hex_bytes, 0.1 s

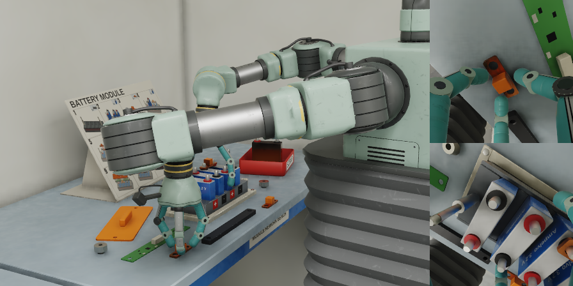R -44 452 1510, -11 97 -20, 48 22 85, 142, tips 0 -93 141, 63 36 147, -63 36 146. L -82 510 1237, 1 100 0, -87 1 50, 35, tips 0 26 146, 22 -13 147, -22 -13 147. Base. Camera 1392, -1 23 97, 100 2 0

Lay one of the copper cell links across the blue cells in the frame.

800800800800800800000800800800800800800800800800800800800800800800D4780079E8027A18477FF85C833801800800800
